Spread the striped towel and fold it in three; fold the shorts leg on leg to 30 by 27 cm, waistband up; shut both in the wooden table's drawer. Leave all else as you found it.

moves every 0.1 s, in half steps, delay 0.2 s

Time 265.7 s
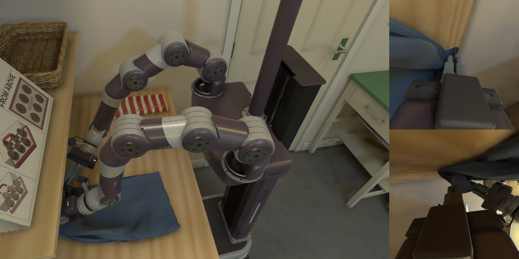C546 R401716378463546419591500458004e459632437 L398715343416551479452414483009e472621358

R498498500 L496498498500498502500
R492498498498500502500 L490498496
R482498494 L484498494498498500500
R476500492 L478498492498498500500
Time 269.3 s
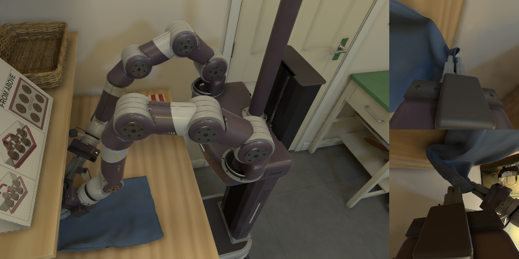C546 R407702377463545419591501459004e464617437 L405701341420553472451415482009e476605360

R542482510504490504500 L544482512500500496500
R538480512508484510500 L542482510500500496500
R534480512510480516500 L540482510500498496500
R532478512510478518500 L538482510500498494500
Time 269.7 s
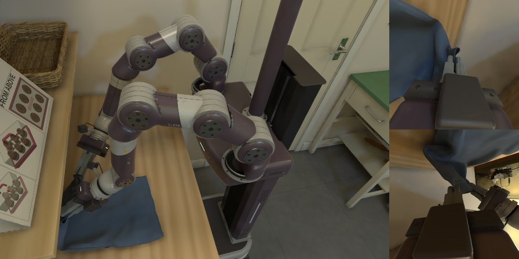C546 R416698379467547418593502464004e467610438 L415697344422555472448417481009e478599362

R530480512510480518500 L536480510500498494500
R526480510510480516500 L532480508500498496500
R520484510510482514500 L526484506500498498500
R514488508508486510500 L520488504500498498500
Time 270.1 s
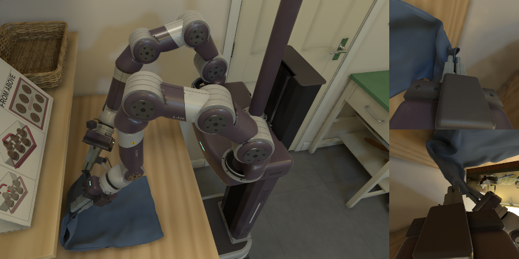C546 R423694381472549417596516478004e470605440 L423694346424558471445418481009e482593363

R510490506506492508500 L514492502
R506494504504496504500 L508494500
hold
L502498500500500498500
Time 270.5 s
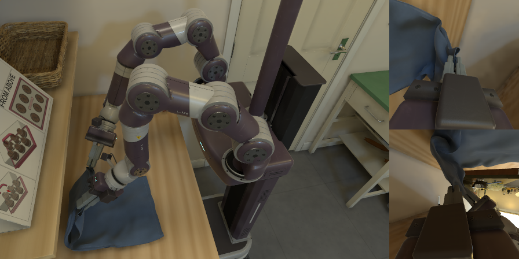C546 R426692383477551417596525488004e472601441 L427691347425559470444419480009e484589365

L502498500
hold
hold
hold
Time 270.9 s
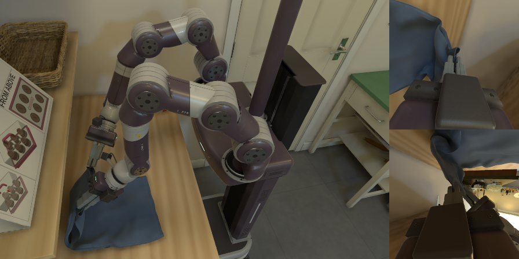C546 R426691383477552418596525489004e472601441 L427691347426560470444420480009e484589365

B496500500
B483500500
B468500499
B457500499
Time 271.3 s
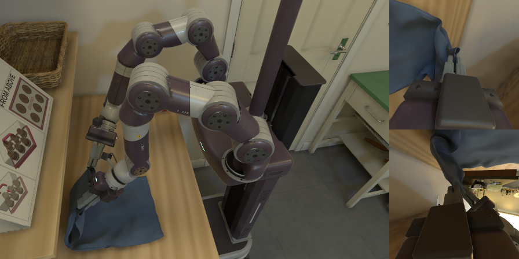C546 R427692383477552418596525489004e472601442 L427691347426560470444420480009e484589365

B456500499
B464500500
B480500500
hold
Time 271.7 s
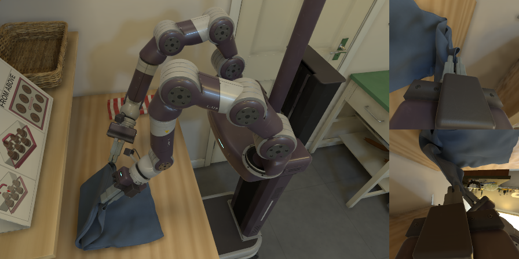C546 R445691388477551417596526489004e488600446 L446690352425559470444419481009e500588369

hold
hold
hold
hold
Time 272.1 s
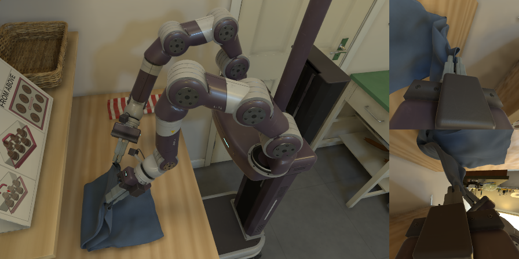C546 R446692388477552418596525489004e492601447 L446692352426560470443420480009e504589370

hold
hold
hold
R500498500500500500500 L500500500
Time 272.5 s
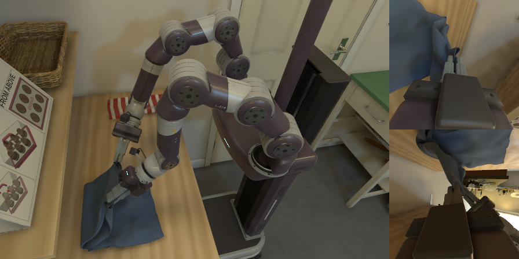C546 R447691389477552418596525489004e493601447 L448691353425559470444420480009e504589370

R504496502500500502500
R506496502502496504500 L508496502
R504498502504492508500 L510498500
R504500502506488512500 L510500500
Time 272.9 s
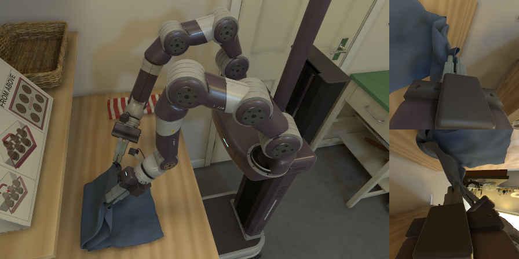C546 R447691388477552417596526489004e493601447 L447691353426560470444420480009e504589371

R506502502506486516500 L510502502500500498500
R508502504508484518500 L514504504
R510502504508482520500 L516504504502500498500
R510504504508480520500 L516504502502500498500
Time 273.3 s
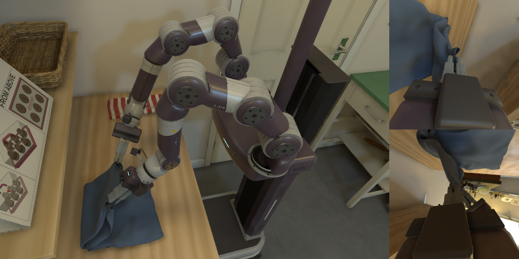C546 R448692388480553417594535499004e493601447 L449692353426560470443420480009e505589371

R510504502508480520500 L516506502
R510506504510482520500 L518508502500500498500
R512506504510482520500 L518510504
R512506504508482520500 L518510504502502498500
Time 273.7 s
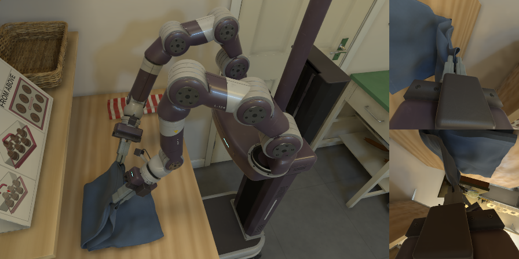C546 R449693389484555418587547514004e493601448 L452693354427561470442421480009e504589371

R512506504508482520500 L518510504502502498500
R512508504510480520500 L518512504500500498500
R512508504510480520500 L518512504500500498500
R512510506508482520500 L520512506502500496500
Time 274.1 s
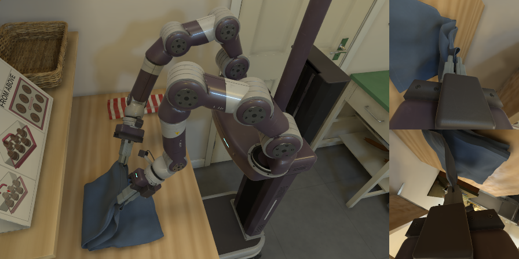C546 R452695389487557419576558528004e494602448 L455696354428563471441422480009e504591371

R514510506508482520500 L520512506
R514510504510480520500 L520514504
R514508504510480520500 L518514504500500498500
R514510504508482520500 L520514504
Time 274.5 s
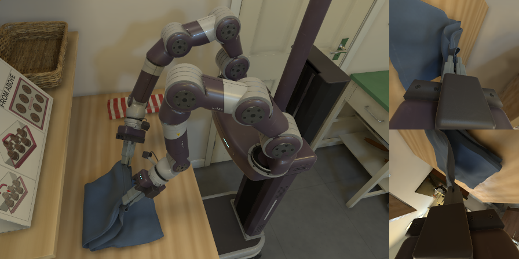C546 R454697390489561421562566542004e494602448 L459699355429564471439423479009e503592372

R514512504508482520500 L520516506502502500500
R516514504508482520500 L520518506
R516516502510482520500 L520520504
R518520502510482520500 L520522506
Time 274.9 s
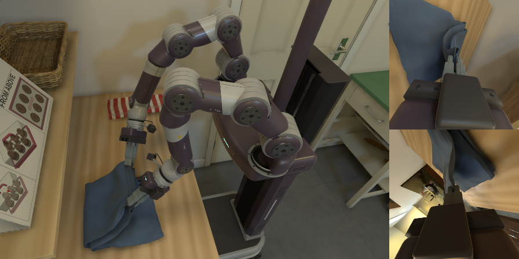C546 R457700391491564424546571554004e496603447 L463703356429565472438424479009e502596373

R520522502508480520500 L520522506
R520522502508480520500 L522524506
R518522502508482520500 L520524508
R518520502508484518500 L518522508
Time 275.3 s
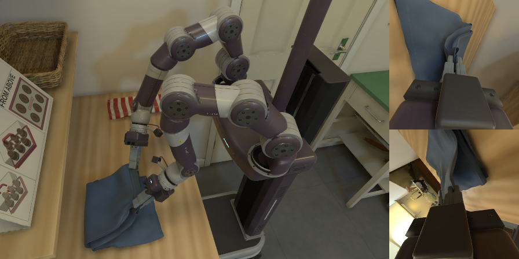C546 R460704391492567426527572563004e497605446 L466708357429565472439424479009e500601373

R516516502506486514500 L516518504502500500500
R512510500504490510500 L514514502
R508506500502494508500 L508508502
R504502500
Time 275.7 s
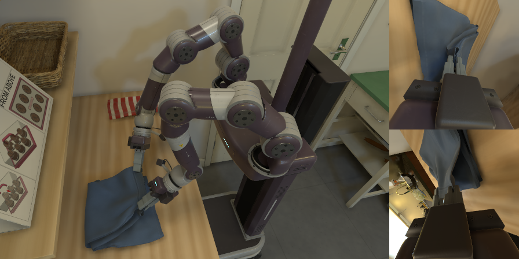C546 R463709391493570429511571569004e499607445 L470713358429565473439424478009e499607375

hold
hold
R506500502 L506500500
R508504502 L508502502500502500500
R512506502 L512506502
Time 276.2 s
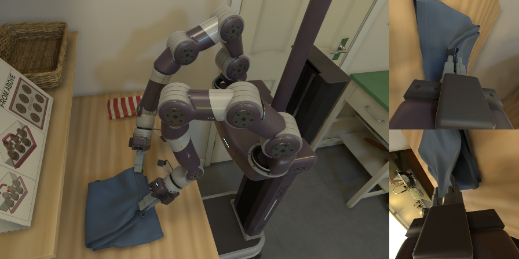C546 R464709391492570429508571570004e500608445 L470714359429565473439424478009e499608375

R514510502 L514508502
R518514502 L518510502
R518516502 L520512502
R518516502502500500500 L518514500
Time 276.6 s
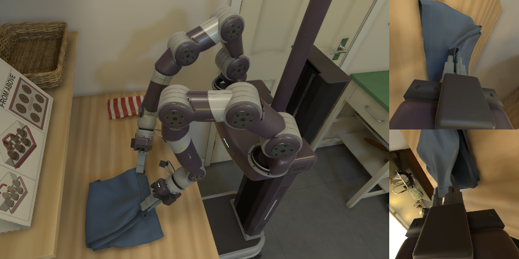C546 R466711392492570429508571570004e500609445 L472715359429565473438424479009e498610375

R518516502 L518514500502502498500
R516516502e496512494 L518512502
R516518502e492512492 L518512502
R514516502e490510492 L516512502500500500500
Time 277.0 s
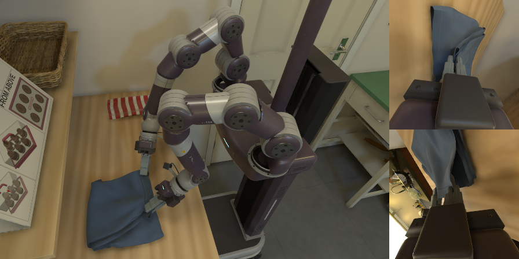C546 R469715392492571430508571570004e501611445 L476718359429566474438425479009e498614375

R512514500e492510494 L512510500
R508510500e492508494 L510508500
R508508500e494506496 L508506500
hold
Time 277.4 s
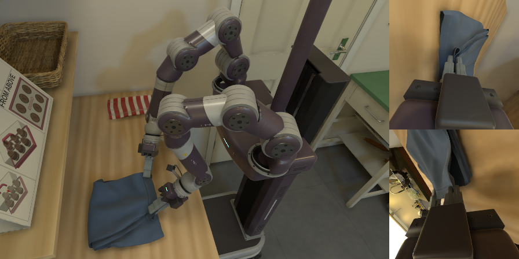C546 R472718392492571430508571570004e500613443 L478721359429566474438425479009e498618375

hold
hold
R502500502500500500512 L502498502500500500507
hold
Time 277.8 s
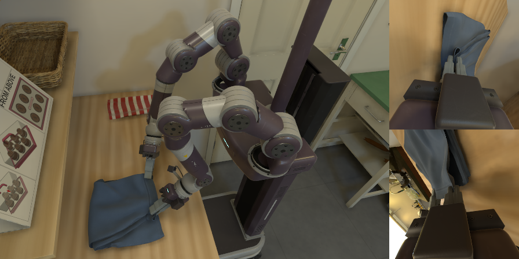C546 R472720392492571430508571570004e499614443 L479722359429566474438425478009e498619375

R502498500 L502498500
hold
R502498500500500502511 L502498500500500500510
hold
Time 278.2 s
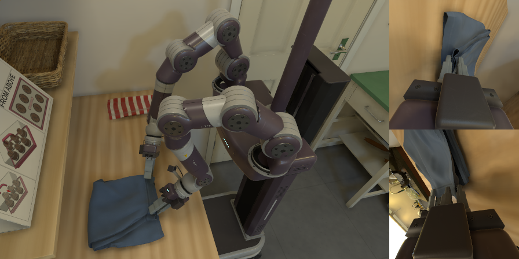C546 R472720392492571430508571570016e499614443 L479722359429566474438425478016e498619375

hold
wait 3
R502496502 L504496502
R502492506 L508494502
R502488510 L510492504
